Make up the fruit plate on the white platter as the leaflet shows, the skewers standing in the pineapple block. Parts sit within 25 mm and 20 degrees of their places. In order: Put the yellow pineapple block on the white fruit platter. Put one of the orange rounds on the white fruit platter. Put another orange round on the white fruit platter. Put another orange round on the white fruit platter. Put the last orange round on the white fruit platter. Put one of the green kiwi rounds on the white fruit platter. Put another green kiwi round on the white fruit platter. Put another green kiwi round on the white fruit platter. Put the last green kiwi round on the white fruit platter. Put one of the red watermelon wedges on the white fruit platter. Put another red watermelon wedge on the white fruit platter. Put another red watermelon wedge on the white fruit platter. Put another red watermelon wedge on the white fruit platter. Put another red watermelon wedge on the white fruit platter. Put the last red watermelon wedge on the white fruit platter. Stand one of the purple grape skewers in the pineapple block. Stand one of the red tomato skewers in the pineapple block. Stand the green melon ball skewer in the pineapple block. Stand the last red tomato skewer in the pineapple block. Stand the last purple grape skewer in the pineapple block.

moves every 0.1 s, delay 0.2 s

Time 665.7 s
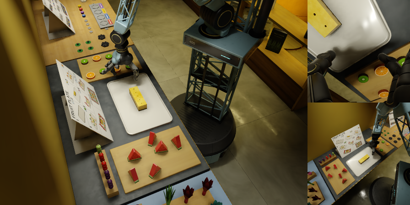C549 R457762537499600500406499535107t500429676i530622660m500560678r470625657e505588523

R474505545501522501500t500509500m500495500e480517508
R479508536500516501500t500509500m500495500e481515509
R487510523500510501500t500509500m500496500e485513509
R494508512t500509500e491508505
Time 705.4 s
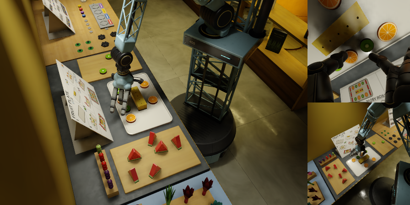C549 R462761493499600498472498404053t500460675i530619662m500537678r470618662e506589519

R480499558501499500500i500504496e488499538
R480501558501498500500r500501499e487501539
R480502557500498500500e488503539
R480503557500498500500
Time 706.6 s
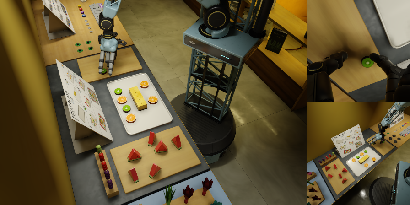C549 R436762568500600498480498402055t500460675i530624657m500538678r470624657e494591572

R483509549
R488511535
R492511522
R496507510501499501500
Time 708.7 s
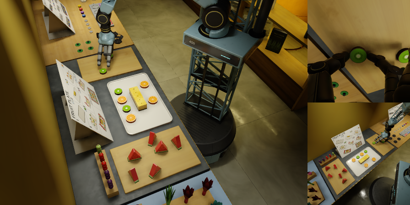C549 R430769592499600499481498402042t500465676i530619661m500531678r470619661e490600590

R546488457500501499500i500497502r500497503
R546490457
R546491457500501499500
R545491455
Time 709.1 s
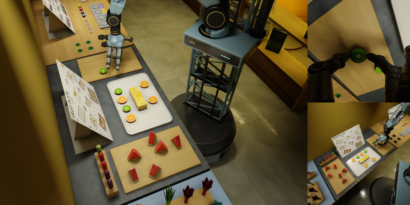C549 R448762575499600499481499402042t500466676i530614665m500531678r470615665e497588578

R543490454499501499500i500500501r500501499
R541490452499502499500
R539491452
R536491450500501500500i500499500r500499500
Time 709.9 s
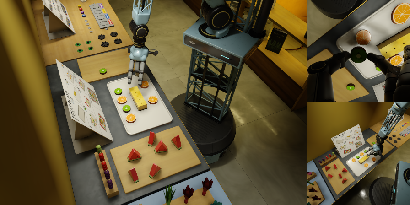C549 R483754533499600499477498403042t500466676i530613666m500531678r470613666e515574547

R525492447499501499500e514496477
R523497446e510501475
R524503443499501500500e502506474
R523516447500501500500e491516467
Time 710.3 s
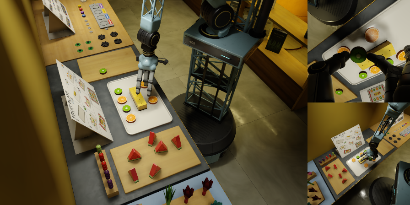C549 R495750510499600499476499403042t500466676i530612666m500531678r470613666e522571535

R520531453e483526457
R514542465e483533450
R508545479
R504536492
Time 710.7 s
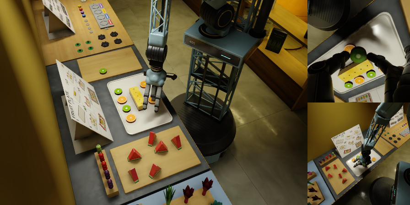C549 R505757487499600499474499403042t500466676i530613665m500531678r470613666e520578520

R501524498
R500512501
hold
hold
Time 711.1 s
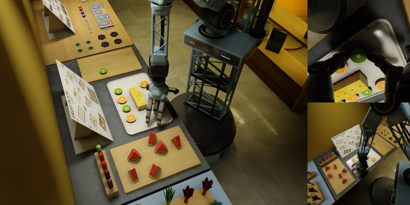C549 R507773481500600499474499403042t500466676i530613665m500531678r470613666e516590502

Ri500500501
Rt500501500m500499500
Rt500499500i500499500m500501500
R499498501i500499500
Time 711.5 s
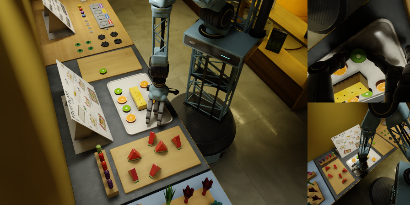C549 R507774481500600499474499403042t500466676i530613665m500531678r470613666e517591500

R498486502m500501500
R495474505t500498500m500501500
R484470516499499500500t500496500i500505497m500504500r500504497e496478542
R471473526500498500500t500495500i500507495m500506500r500508495e493481547
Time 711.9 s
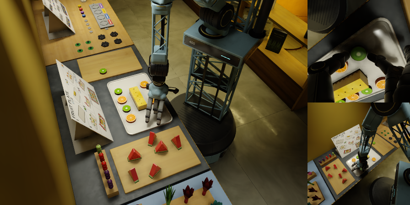C549 R507770482499600499474499403044t500465676i530612666m500532678r470613666e517589503

R461481534500497499500i500509493r500509494e488488546
R455489539500496499500t500497500i500507495r500507494e485494541
R452495542500496500500r500504497e483499535
R452499544500495500500i500503498r500503497e483503529
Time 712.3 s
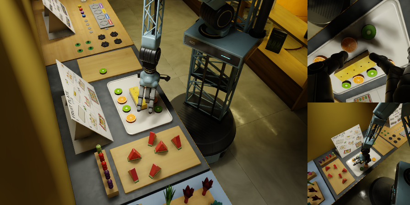C549 R494760494499600498478498402053t500461676i530620661m500537678r470622660e515581521

R452501544500494500500i500502499e483505525
R452503543500494500500e481508526
R451504543501494500500r500504496e479510531
R451504543501494501500
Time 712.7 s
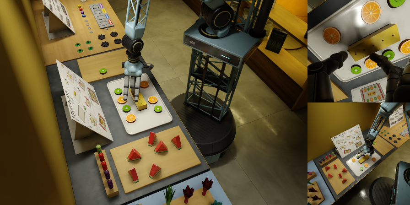C549 R473759513500600498486498401055t500460676i530625657m500538678r470622660e507581536

R452503543500495501500r500504496
R453503543500495500500i500502498r500503497
R452504543500495501500
R452505543500495501500
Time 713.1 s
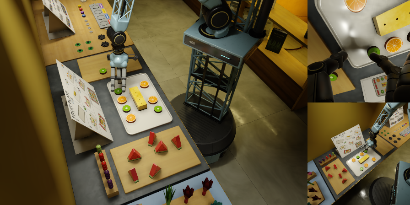C549 R452761532500600498495498400055t500460676i530623659m500538678r470621660e498587552

R454507542500495501500
R455509540500496501500r500503497
R465511531
R477512520500499501500
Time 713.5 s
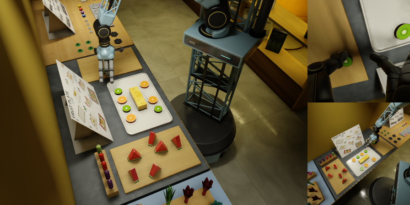C549 R431763551500600498502498400055t500460676i530623659m500538678r470621661e490595568

R489509510r500503497
R497504503
Rr500503497
Rr500503497
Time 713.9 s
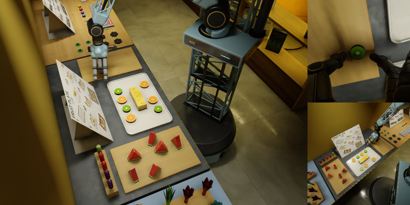C549 R422768558500600498504498400055t500460676i530623659m500538678r470619662e484602576

R500500500t500501500i500502498m500499500r500506494
R499504500t500504500m500496500
R499509500t500505500m500495500
R499510500m500495500
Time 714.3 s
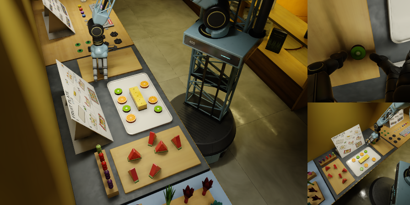C549 R422768558500600498504498400055t500460676i530622659m500538678r470618663e484602576

R499509500t500505500m500495500
R500506500t500505500m500495500
Rt500505500m500495500
Rt500501500m500497500
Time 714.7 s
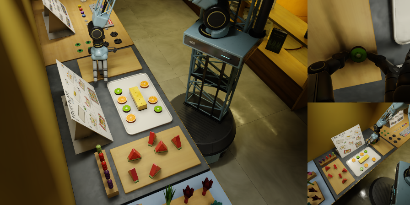C549 R422772559500600498504498400044t500465676i530622660m500532678r470619662e482605576

R500500499t500501500i500500499m500496499r500503497
Ri500498501r500502499
R501499499t500503499i500498502m500495499r500501499
R505493497500498500500m500496499r500501499
R512485493500496500500
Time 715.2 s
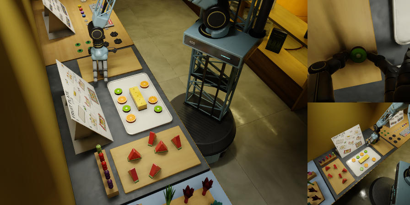C549 R422772559500600498504498400042t500466676i530619662m500531678r470618663e482605575

R526480484500492500500i500501499r500496503
R540478476500487499500
R548479471500482499500
R550481469500478500500r500497502
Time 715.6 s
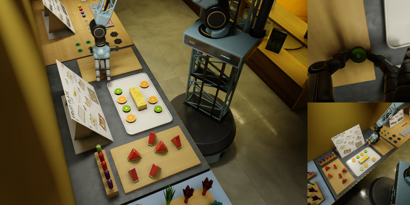C549 R428767555500600498511498401041t500466676i530618663m500531678r470618662e486599574

R552483468500475500500
R553484467500474499500
R553486468500474499500
R552487468500474499500
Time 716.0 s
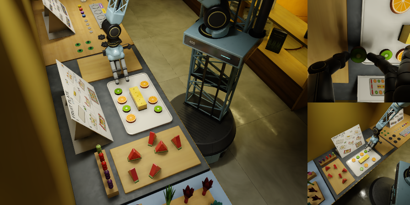C549 R449758541500600498541499409041t500466676i530615665m500531678r470614666e497587568

R553492468500475499500
R553498467500476499500
R549509470500479499500e503499473
R543521473500483499500e491509471
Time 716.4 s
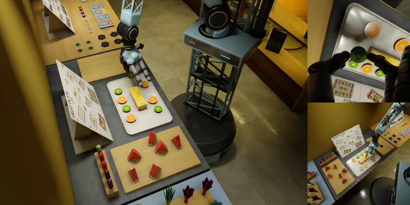C549 R472753527500600499573499432041t500466676i530615665m500531678r470613666e507579560

R533530480500488499500e482518469
R520533488500494500500e480522468
R512533494500497500500e482523464
R506527497e489519463
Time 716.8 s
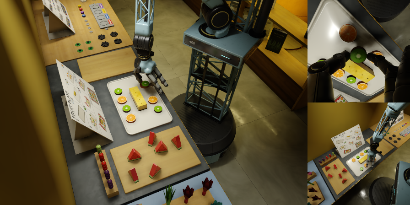C549 R491761516501600500588499453041t500466676i530615665m500531678r470613666e505581546

R502519498e497513465
R501510499e501507477
Re502502490
hold
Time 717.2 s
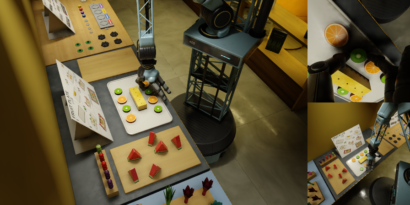C549 R494773514502600500590498456041t500466676i530615665m500531678r470613666e500590530

hold
Rt500501500i500502498m500498500
R500500500t500501500i500501500m500499500
Rt500499500m500501500
R500498500i500501499e500498505
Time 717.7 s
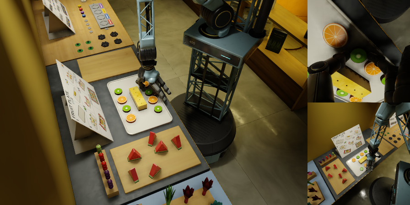C549 R494774514501600500590499456041t500466676i530614666m500531678r470613666e500590528

R501488498t500498500m500501500e503491518
R503477493500498500500m500501500e507484530
R510472476499494500500t500495500i500501500m500505500r500502499e511483525
R516473459500490500500i500506496m500506500r500506495e512487511
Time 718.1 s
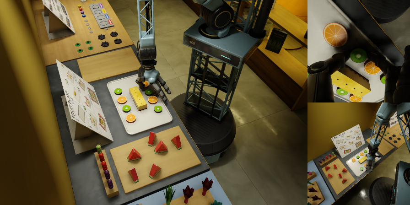C549 R494772513501600500590499456044t500465676i530615665m500532678r470613666e501589531

R520478449500487500500i500507494r500508494e510492497
R522483445500484499500i500507494r500508494e506498489
R522487444500481499500i500506495r500506495e503503484
R522489443500480500500e500506482
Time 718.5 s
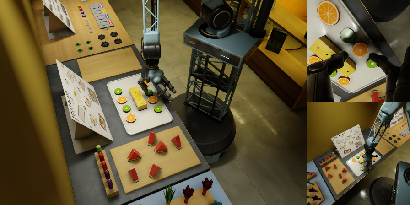C549 R500760498500600500595500468053t500461676i530618663m500537678r470618662e506582536

R523490443499480500500r500503497e498508481
R523490444499479500500
R522490444499479500500
R522491443499480500500
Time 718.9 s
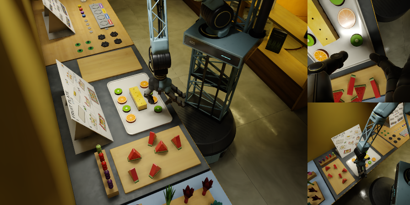C549 R510755473500600501600500497054t500460676i530624657m500538678r470622660e507584528

R523492443500480500500i500500499
R523493443500481500500
R522495445499484500500i500501499
R520498450499487500500i500505496
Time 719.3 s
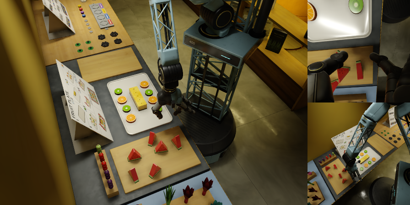C549 R520751448500600501596500529054t500460676i530624658m500538678r470622660e506590517

R515503463499491500500i500505496
R509507476499495500500i500503497
R504506490499498500500
hold
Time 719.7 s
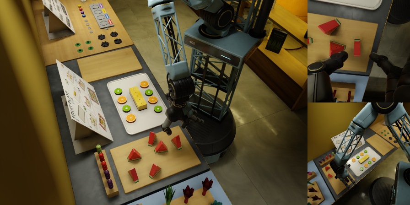C549 R528750427500600501588499548054t500460676i530625657m500538678r470622660e505598504

Ri500503497
hold
hold
hold
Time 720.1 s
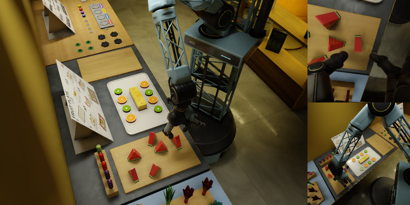C549 R529752425500600500587500549054t500460676i530622659m500538678r470622660e505600502

hold
R499500500
hold
Ri500503497
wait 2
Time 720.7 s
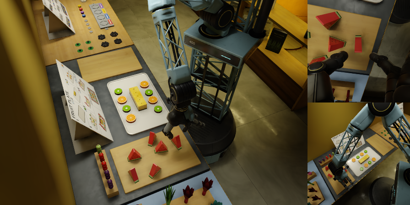C549 R529752425500600500587500549054t500460676i530623659m500538678r470622660e505600502

R500511501500497500500t500503500i500502498m500496500r500503497e494508496
R499522501500495500500t500505500m500495500e492515491
R499524500500496500500m500495500e494515489
R500519500t500505500m500495500r500503497
R500510500t500505500m500495500
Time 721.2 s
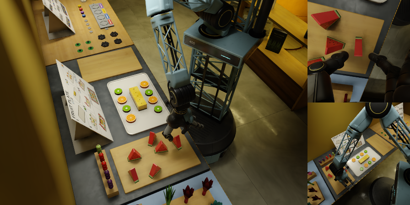C549 R528758425500600500585499553048t500463676i530622660m500535678r470622660e503603500

Rm500495500
Rt500504500m500495500
Rt500504500m500495500
Rt500504500m500495500
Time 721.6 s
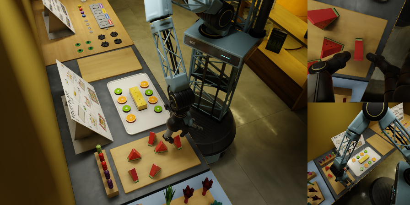C549 R528762425500600500584500554038t500468676i530621660m500529678r470621660e502606497

Rt500504500m500495500
Rt500504500m500495500
Rt500504500m500495500
Rt500504500m500495500
